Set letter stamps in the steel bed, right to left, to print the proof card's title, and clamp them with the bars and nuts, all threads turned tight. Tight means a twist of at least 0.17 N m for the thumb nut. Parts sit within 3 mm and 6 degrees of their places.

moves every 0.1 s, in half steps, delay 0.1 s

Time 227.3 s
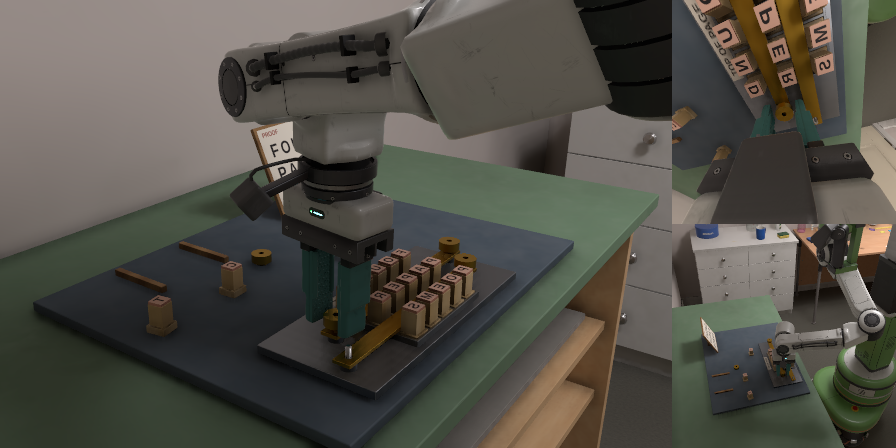C521 R500587404500600500579500438032e538506334

R500500500500394500500
R500500500500394500500
R501500502500394500500
R500500500500392500500
R500500500502392499500
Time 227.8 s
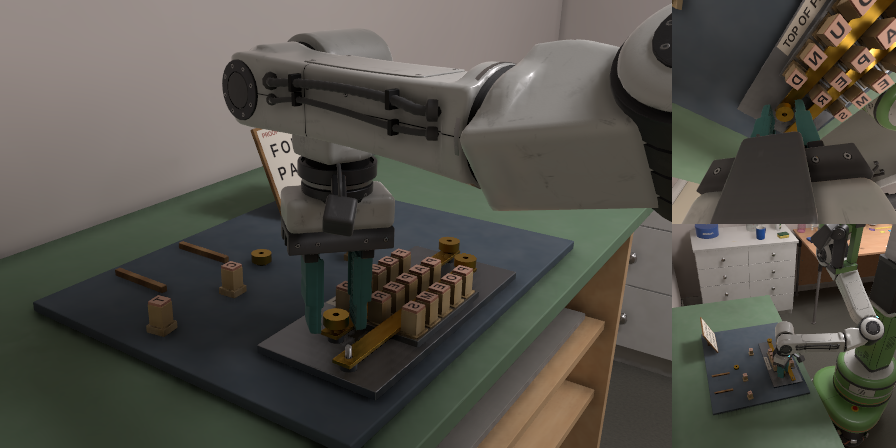C521 R500587404500600499595500531032e548520337

R500498500502394499500
R501498502500394500500
R500500500500394500500
R500500500500394500500e527542532
R500500500500394500500e515524520
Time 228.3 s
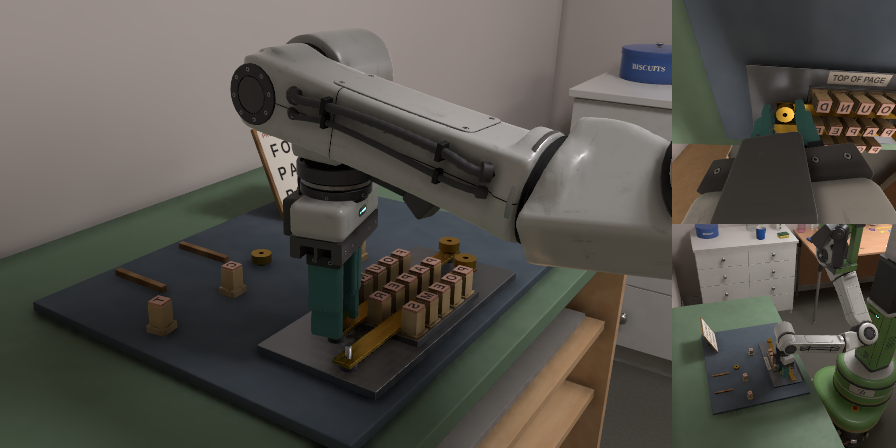C521 R500587404501600500527499596032e558536345

R500500500500394500500e505508507
R500500500502392499500e503504503
R500500500502392499500e503504503
R500500500500394500500e504506505
R500498500500394500500e503502501
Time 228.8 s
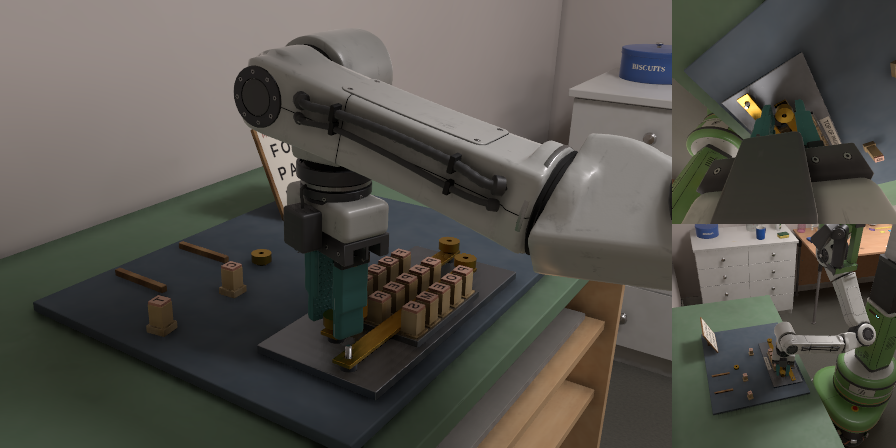C521 R500587404501600501435500576032e561539348

R500498500502394499500e504504505
R500500500502394499500e504504505
R500500500500400500500e503502501
R501500502500436500500
R501500502500476500500
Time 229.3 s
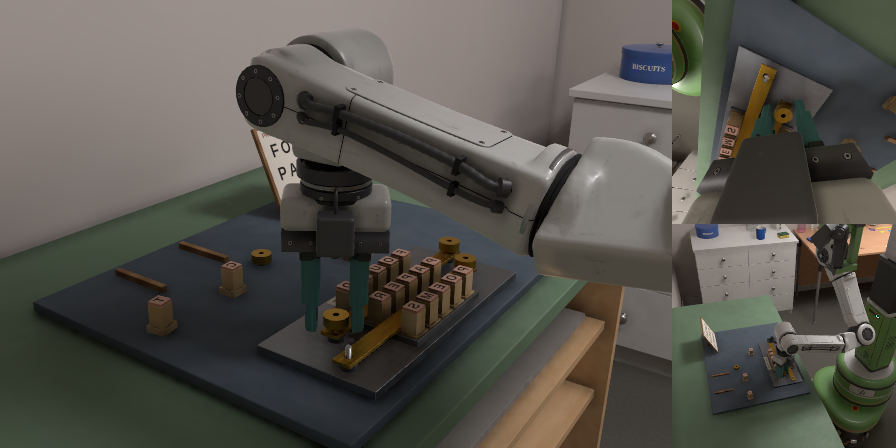C521 R500587404500600500400500494032e562540349

hold
hold
R500498500500500500468
hold
hold
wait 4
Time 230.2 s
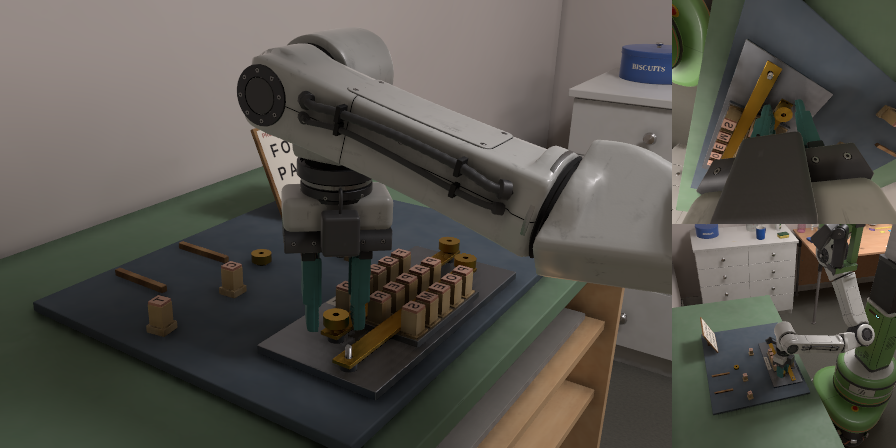C521 R500587404500600501401500489029e562541349

hold
R497500499501508502500
R499500498501544502500e483472475
R499500498500584500500
R499500498498604501500
